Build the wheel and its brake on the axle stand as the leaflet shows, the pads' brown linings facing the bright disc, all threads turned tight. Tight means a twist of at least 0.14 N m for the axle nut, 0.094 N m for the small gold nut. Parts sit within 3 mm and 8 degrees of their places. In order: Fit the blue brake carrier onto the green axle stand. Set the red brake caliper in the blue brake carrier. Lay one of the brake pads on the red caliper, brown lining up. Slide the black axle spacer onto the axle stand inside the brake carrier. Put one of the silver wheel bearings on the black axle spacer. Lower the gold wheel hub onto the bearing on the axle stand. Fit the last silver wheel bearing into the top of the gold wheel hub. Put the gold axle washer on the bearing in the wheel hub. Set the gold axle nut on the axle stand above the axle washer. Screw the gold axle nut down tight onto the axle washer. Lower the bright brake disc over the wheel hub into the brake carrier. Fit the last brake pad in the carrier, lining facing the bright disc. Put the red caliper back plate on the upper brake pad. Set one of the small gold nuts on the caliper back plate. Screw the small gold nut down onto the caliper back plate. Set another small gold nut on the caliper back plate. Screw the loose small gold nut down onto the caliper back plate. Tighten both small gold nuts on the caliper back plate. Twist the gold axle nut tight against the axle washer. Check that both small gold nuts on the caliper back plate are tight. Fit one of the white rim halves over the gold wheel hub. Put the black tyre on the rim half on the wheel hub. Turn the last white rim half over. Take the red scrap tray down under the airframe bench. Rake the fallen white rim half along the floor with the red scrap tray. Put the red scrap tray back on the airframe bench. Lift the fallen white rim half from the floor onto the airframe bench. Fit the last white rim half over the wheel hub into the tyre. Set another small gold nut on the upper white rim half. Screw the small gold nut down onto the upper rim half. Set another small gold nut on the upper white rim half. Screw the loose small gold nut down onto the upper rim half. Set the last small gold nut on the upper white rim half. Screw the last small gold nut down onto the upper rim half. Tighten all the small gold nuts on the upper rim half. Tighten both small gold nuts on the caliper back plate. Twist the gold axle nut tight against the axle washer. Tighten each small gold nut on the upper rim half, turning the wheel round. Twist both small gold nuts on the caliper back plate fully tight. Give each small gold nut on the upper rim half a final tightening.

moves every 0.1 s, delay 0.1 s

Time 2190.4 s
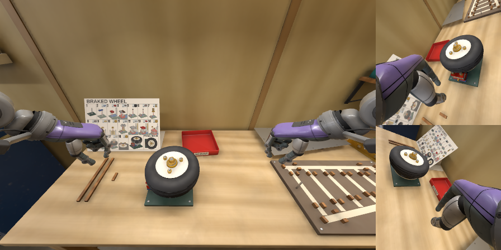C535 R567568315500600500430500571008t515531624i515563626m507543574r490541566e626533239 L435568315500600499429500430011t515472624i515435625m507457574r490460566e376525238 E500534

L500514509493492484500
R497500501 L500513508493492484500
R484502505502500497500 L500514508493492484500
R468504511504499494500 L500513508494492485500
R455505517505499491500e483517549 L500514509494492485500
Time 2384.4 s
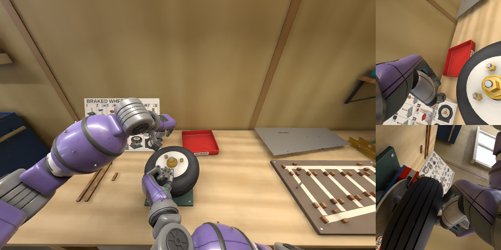C535 R484587317532524592406495534002t515534624i516556625m507545563r490543556e561599260 L478577349477592533435511425010t515471624i515436625m506457574r490460566e412563283 E500534

R500501501500503500500t506536482i507468482
R500501501500504500500t506537481i507467481r500501500
R500501501500504500500
R501500502500503500500t506536482
hold
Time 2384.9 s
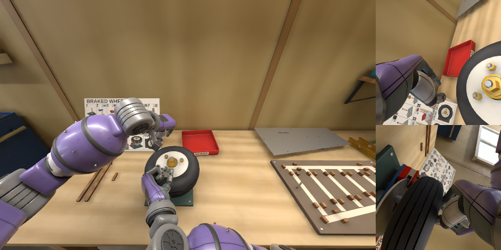C535 R484587317536524590408495538001t515534624i516556625m507545563r490543556e559599259 L478577349477592533435511425010t515471624i515436625m506457574r490460566e412563283 E500534

hold
R500501501500503500500
R500501502500505500500t506537481i507466481
R500501502500507499500
R500501502500509499500
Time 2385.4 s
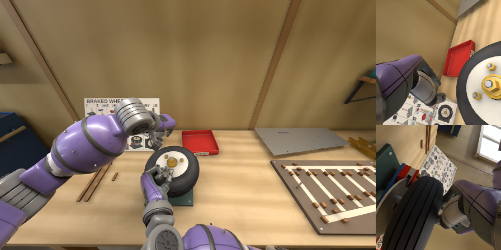C535 R484587318540524588410495542001t515534624i516556625m507545563r490543556e556600259 L478577349477592533435511425010t515471624i515436625m506457574r490460566e412563283 E500534

R500501502500508500500
R500501502500506500500
hold
hold
R501501501500501500500
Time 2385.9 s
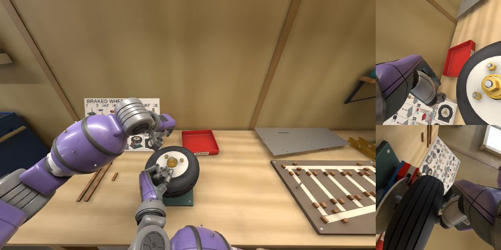C535 R484588318549524584414495551001t515534624i516556625m507545563r490543556e550601258 L478577349477592533435511425010t515471624i515436625m506457574r490460566e412563283 E500534

hold
Rt507537480
hold
R501501502499502500500
R501501502499505500500
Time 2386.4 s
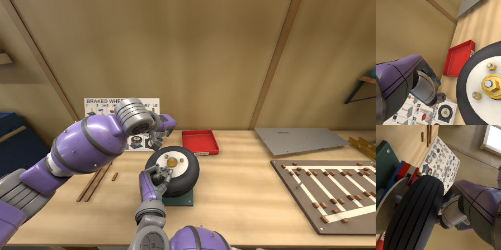C535 R484588318549524584414495551001t515535624i516556626m507545563r490543556e550601258 L478577349477592533435511425010t515471624i515436625m506457574r490460566e412563283 E500534

R500501502500508500500
R500501503500509500500
R500501502500508500500
R501501502500506500500
hold
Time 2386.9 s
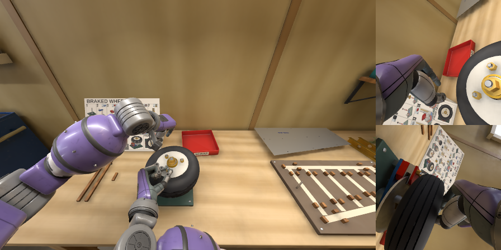C535 R483588318558524578421495561001t515535624i516556626m507545563r490543556e543601257 L478577349477592533435511425010t515471624i515436625m506457574r490460566e412563283 E500534

R502501501500502500500
hold
hold
R501501502500503500500
R501501502499505500500e493497503
R501501503499507499500t508537481
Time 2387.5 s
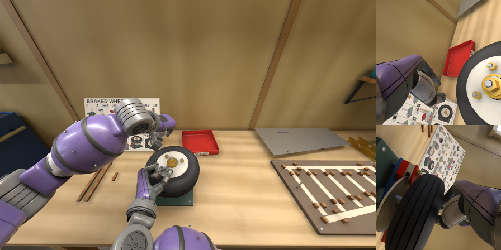C535 R483588318561524576423495563001t515535624i516556626m507545563r490543556e541601257 L478577349477592533435511425010t515471624i515436625m506457574r490460566e412563283 E500534

R501501503500509499500e487494508
R501501503500509500500
R501501502500507500500e492494509
hold
hold
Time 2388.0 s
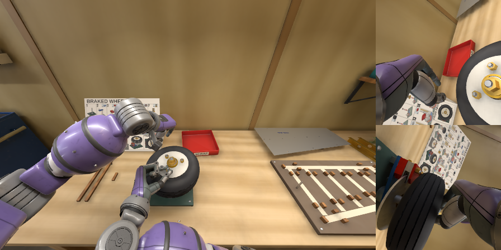C535 R483588318569524568431495572001t515534624i516556626m507545563r490543556e536599260 L478577349477592533435511425010t515471624i515436625m506457574r490460566e412563283 E500534

hold
hold
R502501502500503500500e498498504
R502501502500504500500e496496507
R502501502500506500500e494494508
R502501502499507500500
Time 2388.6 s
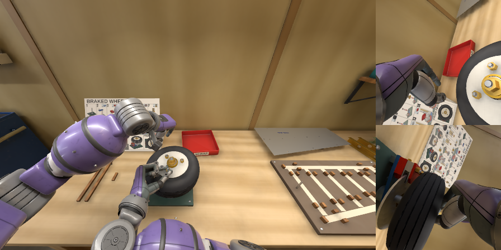C535 R483588318571524566433495574001t515534624i516556626m507545563r490543556e535597262 L478577349477592533435511425010t515471624i515436625m506457574r490460566e412563283 E500534

R502501502499507500500e492494508
R502501502500505500500
hold
R502501502500502500500
hold
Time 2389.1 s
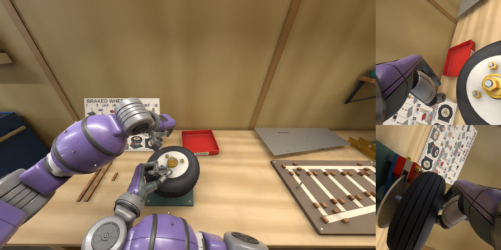C535 R483587318576524560439495579002t515534624i516556626m507545563r490543556e532595264 L478577349477592533435511425010t515471624i515436625m506457574r490460566e412563283 E500534

hold
R503501502500503500500e500496506
R503501502500504500500e498493508
R502501502500506500500e494492508
R501501501499507500500
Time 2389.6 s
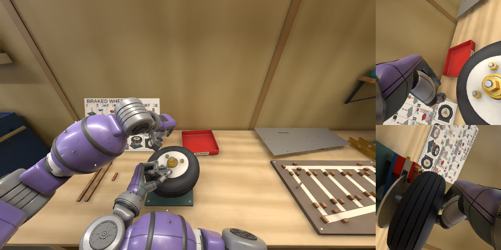C535 R483588318578524558441495581001t516535624i516556626m507545563r490543556e531594266 L478577349477592533435511425010t515471624i515436625m506457574r490460566e412563283 E500534

R500500501499506500500
R500500501500505500500e494496503
hold
hold
Rt505528488i505474487
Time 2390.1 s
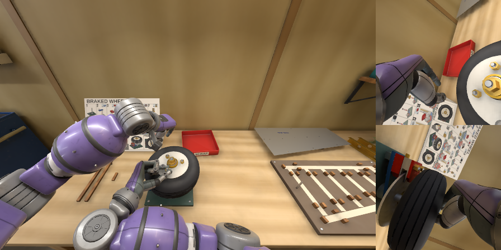C535 R483588319583524551448495586000t516536624i516556625m507545563r490543556e528591268 L478577349477592533435511425010t515471624i515436625m506457574r490460566e412563283 E500534

R500501499t502510497i502491497
R499500499t500499500i500501500
Rt500499500
R499500499t500499500i499502500
R498499499t500499500
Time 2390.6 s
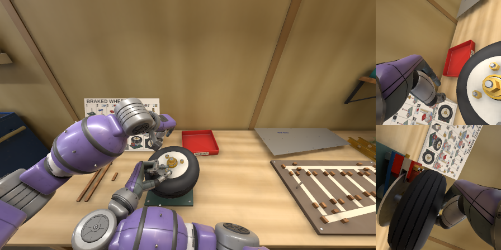C535 R483588318583524551449495586003t515533624i516558626m507545563r490543556e527591268 L478577349477592533435511425010t515471624i515436625m506457574r490460566e412563283 E500534

Rt500496499i499505499m500500502r500499502
Ri499505499m500501504r500499505
R500500499t500498500m500499505r500499505
Ri500501500m499498507r500499505
Rt500501501r500499505
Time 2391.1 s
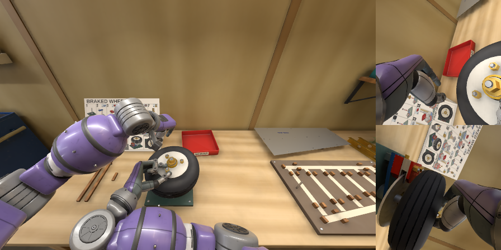C535 R483587318583524551449495586010t515529624i515564625m507545567r490542560e526591268 L478577349477592533435511425010t515471624i515436625m506457574r490460566e412563283 E500534

Rm500499504r500499504
R496499498500499500500m500500502r500499503
R490499494499497500500m500500502
R487498492499492499500
R491498493498487498500
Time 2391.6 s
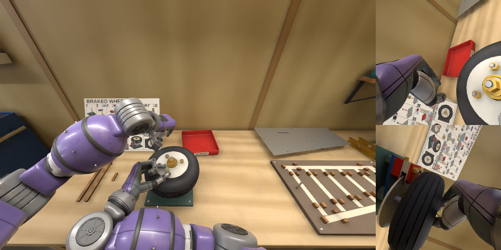C535 R481587317582524552447496585008t515530625i515564625m506543573r490540566e525591267 L478577349477592533435511425010t515471624i515436625m506457574r490460566e412563283 E500534

R496498496498484497500
R499499499498483497500
R499499500498482497500
R499499499497482497500
R500498499497482497500e526499509
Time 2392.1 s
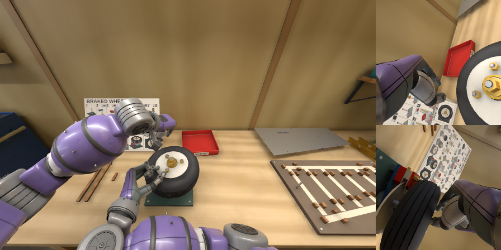C535 R477586316566523572426501567008t515530625i515564625m506543574r490540566e534593268 L478577349477592533435511425010t515471624i515436625m506457574r490460566e412563283 E500534

R500498499498483497500
R500499500498483497500
R500501500498483497500
R500503500498486498500
R500507499498491499500
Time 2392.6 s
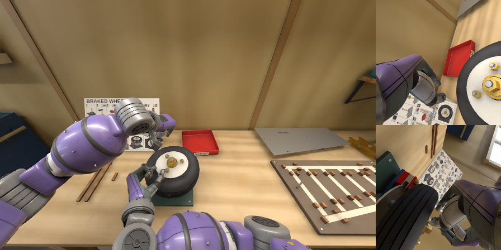C535 R476586316541523588409509540008t515530625i515564625m506543574r490540566e548592272 L478577349477592533435511425010t515471624i515436625m506457574r490460566e412563283 E500534

R500507500
R500504500500499500500
hold
R501503499500499499500i500500501
R503502498499497499500
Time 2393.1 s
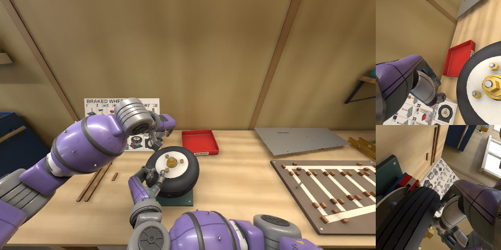C535 R476587316534524591406509532008t515530625i515563625m506543574r490540566e552592272 L478577349477592533435511425010t515471624i515436625m506457574r490460566e412563283 E500534

R504502496499496499500
R506502494500494499500i500498500
R508503493500492500500
R511503492500490500500i501496499e529493502
R513502492500489499500
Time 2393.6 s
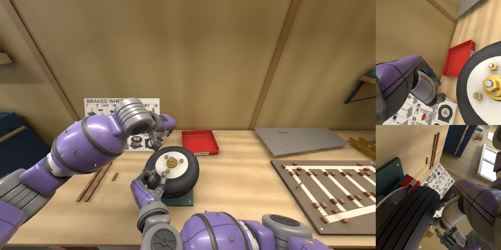C535 R478587314525524594403509523009t515530625i515566626m506543574r490540566e559591272 L478577349477592533435511425010t515471624i515436625m506457574r490460566e412563283 E500534

R516502493500488499500i501495499
R518503493499486499500i501495499
R521503494499484499500
R523503496500484499500
R524502499500483499500i501496499
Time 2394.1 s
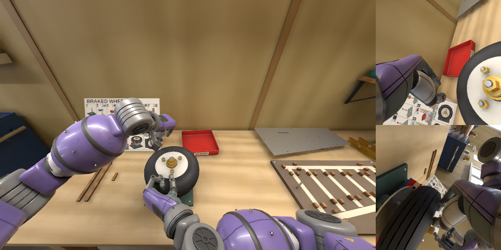C535 R484588310502524597400509500008t515530625i515564626m506543574r490540566e579585272 L478577349477592533435511425010t515471624i515436625m506457574r490460566e412563283 E500534

R525503502500482499500
R526503505500481499500i501496499
R526503508499482499500
R524503511499482499500
R524503514500481499500
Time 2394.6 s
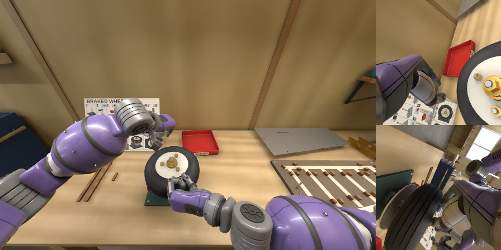C535 R495588310471524593406510468008t515530625i515562625m506543574r490540566e605566266 L478577349477592533435511425010t515471624i515436625m506457574r490460566e412563283 E500534

R522503517500482499500i501498499
R521502520500483499500
R518502521500484500500
R515502522500484500500i500498500
R511502522500485499500
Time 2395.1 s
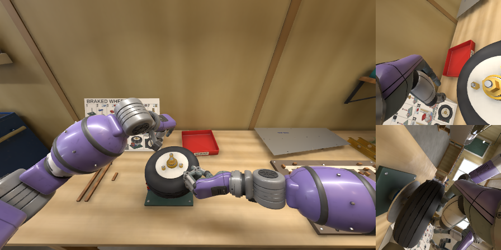C535 R504587317443523579421510440007t515530625i516562625m506543574r490540566e614547265 L478577349477592533435511425010t515471624i515436625m506457574r490460566e412563283 E500534

R509502521500486499500
R506502519500488499500
R504502517500490499500i500499500
R503502514500491499500
R502502512501493499500
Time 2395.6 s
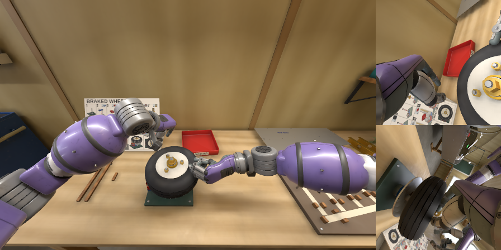C535 R507588325426524563437509423008t515530625i515563625m506543574r490540566e610540273 L478577349477592533435511425010t515471624i515436625m506457574r490460566e412563283 E500534

R501502510501495499500
R500502507500497499500
R499502505
hold
R498500501501502500500
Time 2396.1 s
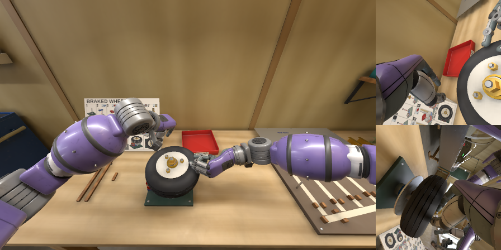C535 R508588329421524556444509417008t515530625i515563625m506543574r490540566e607539277 L478577349477592533435511425010t515471624i515436625m506457574r490460566e412563283 E500534

R496495498501504500500
R491493493500509501500
R486495487499515502500i500501500
R483500482498519502500
R482501480499520502500
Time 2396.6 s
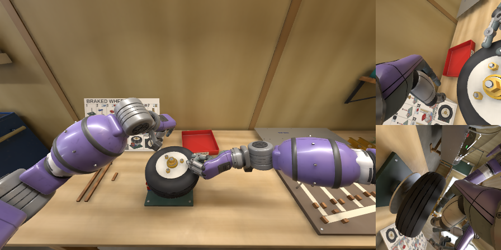C535 R504585326428524566434508425007t515530625i515562625m506543574r490540566e609540274 L478577349477592533435511425010t515471624i515436625m506457574r490460566e412563283 E500534

R482502481499520502500
R482502482499520502500
R481502482499520502500
R482501482499520503500
R482501482499520503500
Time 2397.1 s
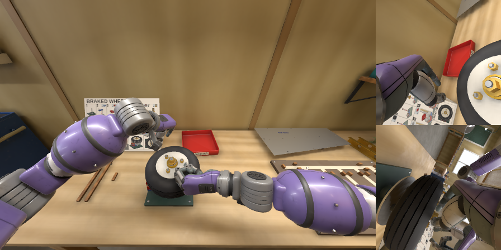C535 R496586317455524586412504452008t515530625i515563625m506543574r490540566e608559267 L478577349477592533435511425010t515471624i515436625m506457574r490460566e412563283 E500534

R482501484499519503500
R487500488499515502500
R494500494
hold
hold
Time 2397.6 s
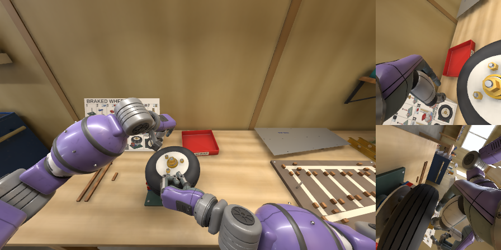C535 R490586311479524595402500478008t515530625i515563625m506543574r490540566e597579263 L478577349477592533435511425010t515471624i515436625m506457574r490460566e412563283 E500534

R500501500500500500500
R497501501500504500500
R493501501500511501500e478518501
R489501501500516502500
R488500502500517502500
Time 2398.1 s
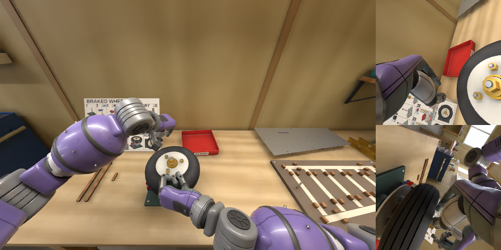C535 R489587311486524596401499485008t515530625i515563625m506543574r490540566e592583263 L478577349477592533435511425010t515471624i515436625m506457574r490460566e412563283 E500534

R488500502500518502500
R489500502500518502500
R491501504500517501500
R493501507500513501500
R496501509500509501500
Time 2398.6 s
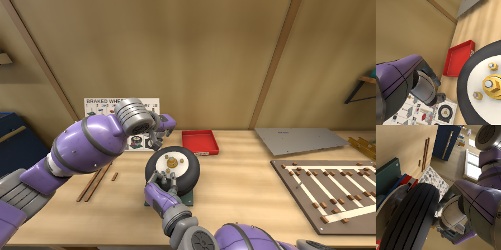C535 R484587313515524596401496517008t515530625i515563625m506543574r490540566e571596260 L478577349477592533435511425010t515471624i515436625m506457574r490460566e412563283 E500534

R500501511
R502501509
R502501505
hold
hold
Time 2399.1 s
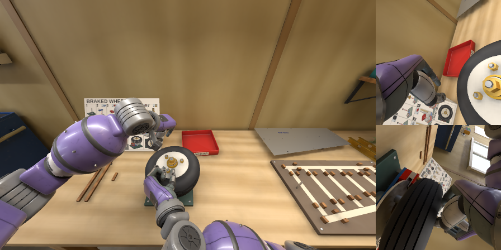C535 R484587317523524594403495524008t515530625i515563625m506543574r490540566e567597260 L478577349477592533435511425010t515471624i515436625m506457574r490460566e412563283 E500534

hold
R499500500
hold
R499501500
hold
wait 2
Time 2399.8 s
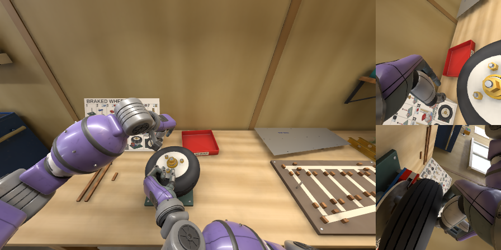C535 R484588317522524594403495524008t515530625i515563625m506543574r490540566e567597260 L478577349477592533435511425010t515471624i515436625m506457574r490460566e412563283 E500534

Rt500506500i500496501
hold
Rt500506500i501494500
Rt500500499i501492499
Rt500504499i500496499
Rt500511497i501491497m500500499r500500499
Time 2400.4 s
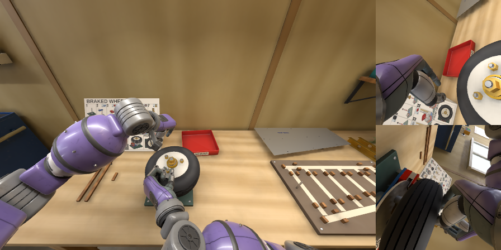C535 R484588317522524594403495524003t515533625i516558626m506543574r490540566e567597260 L478577349477592533435511425010t515471624i515436625m506457574r490460566e412563283 E500534

Rt502518494i503486494m500500497r500500497
Rt502521493i503482493
Rm500500497r500500497
Rm500500497r500500497
Rt502519493m500500497
Rm500500497r500500497
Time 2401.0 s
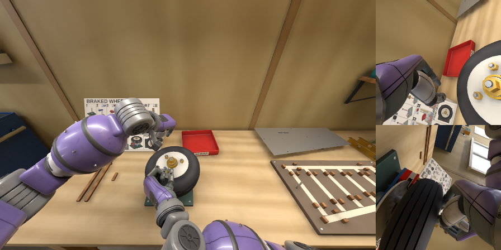C535 R484588317522524594403495524000t515535625i516557626m506543570r490541562e567597260 L478577349477592533435511425010t515471624i515436625m506457574r490460566e412563283 E500534

hold
R499500500500501500500t503528488i505474487m500500497r500501497
R499500500500503500500t505535483i507467482m500500497
R499500500500506500500i507467481m500500497r500501498
R498500501500509500500t505536482m500501498r500501499
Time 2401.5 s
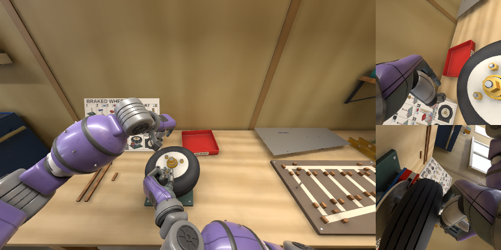C535 R484588317524524594404495526000t515535625i516556626m506544565r490541558e565598260 L478577349477592533435511425010t515471624i515436625m506457574r490460566e412563283 E500534

R498500501500510500500r500501499
R498500501500511500500e478504499
R499500501500510500500
R499500500500507499500
R500500500500504499500
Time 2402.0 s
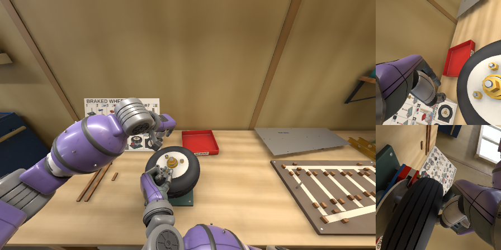C535 R483588317540524589409495542001t515535625i516556625m506545564r490543556e555600259 L478577349477592533435511425010t515471624i515436625m506457574r490460566e412563283 E500534

R500500500500502500500
hold
hold
R500500500500502500500t506538480i507466480m500500499
R500499500500505500500
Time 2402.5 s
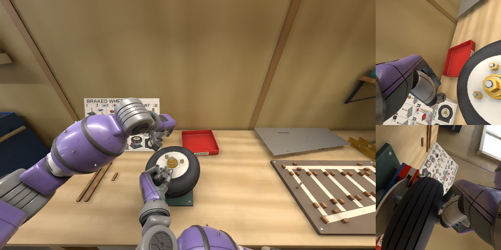C535 R483588317543524587411495545001t515535625i516556625m506545564r490543556e553600258 L478577349477592533435511425010t515471624i515436625m506457574r490460566e412563283 E500534

R499499501500507500500
R498499501500509500500
R499500500500508500500
R499500500500506500500
hold
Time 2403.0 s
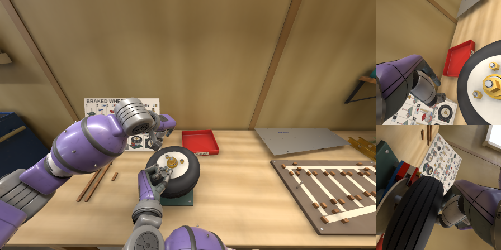C535 R483588317553524582417495555000t515535625i516556625m506545563r490543556e547601257 L478577349477592533435511425010t515471624i515436625m506457574r490460566e412563283 E500534

hold
hold
hold
R500499500500502500500
R500499500500505500500
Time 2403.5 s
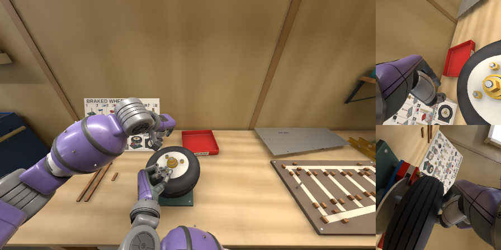C535 R483588317555524580418495557000t515535625i516556625m506545563r490543556e545601257 L478577349477592533435511425010t515471624i515436625m506457574r490460566e412563283 E500534

R499499500500508500500e487497503
R499499500500509499500
R499499500500508500500e488494508
R499499500500506500500
hold
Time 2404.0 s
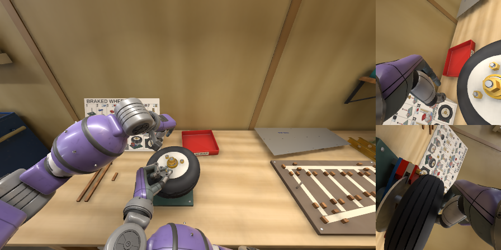C535 R483588318564524573426495567000t515535625i516556625m506545563r490543556e540600259 L478577349477592533435511425010t515471624i515436625m506457574r490460566e412563283 E500534

hold
hold
R500499499500502500500e498497506
R500499500500505500500e494494509
R499499500500508500500e489493509
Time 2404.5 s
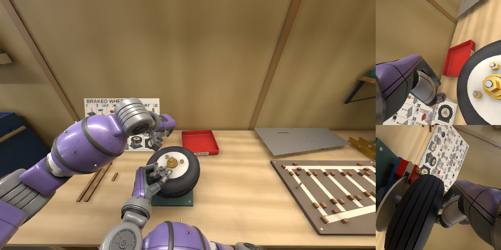C535 R483588318566524571428495569000t515535625i516556625m506545563r490543556e538599260 L478577349477592533435511425010t515471624i515436625m506457574r490460566e412563283 E500534

R499499500500509500500
R499499500500508500500e488494507
R499499500500506500500
Re495495506
R500499499500502500500
